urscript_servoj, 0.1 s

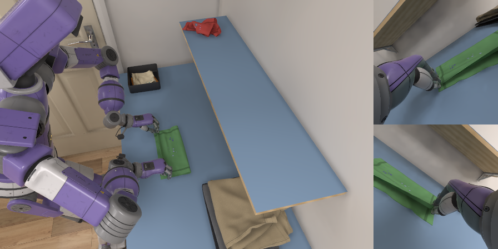R joints 84 38 -125 118 -24 -84 119, 424 -102 788, 44 2 -90, 90 5 44, 0, tips 13 39 126, 21 50 126, 4 49 126, -13 47 122. L joints 77 43 -118 119 -24 -88 119, 412 141 781, 42 4 -91, -90 -9 -42, 0, tips 16 -41 125, 22 -52 126, 4 -48 127, -13 -47 122. Torso joints 452. Base. Camera 416 -625 1700, 13 64 -76, 97 -23 -3
servoj([1.4734, 0.6689, -2.1772, 2.0613, -0.4162, -1.4683, 2.0804]) # right
rq_move(255) # right
set_thumb([0.013, 0.039, 0.126]) # right
set_index([0.021, 0.050, 0.126]) # right
set_middle([0.004, 0.049, 0.126]) # right
set_ring([-0.013, 0.047, 0.122]) # right
servoj([1.3485, 0.7550, -2.0628, 2.0792, -0.4246, -1.5357, 2.0695]) # left
rq_move(255) # left
set_thumb([0.016, -0.041, 0.125]) # left
set_index([0.022, -0.052, 0.126]) # left
set_middle([0.004, -0.048, 0.127]) # left
set_ring([-0.013, -0.047, 0.122]) # left
set_torso([0.452])
set_base([0.000, 0.000, 0.0000])

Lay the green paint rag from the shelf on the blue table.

servoj([1.4595, 0.6641, -2.1802, 2.0439, -0.4315, -1.4667, 2.0883]) # right
set_thumb([0.016, 0.059, 0.119]) # right
set_index([0.020, 0.040, 0.121]) # right
set_middle([0.005, 0.044, 0.124]) # right
set_thumb([0.017, -0.058, 0.119]) # left
set_index([0.020, -0.041, 0.122]) # left
set_middle([0.004, -0.043, 0.124]) # left
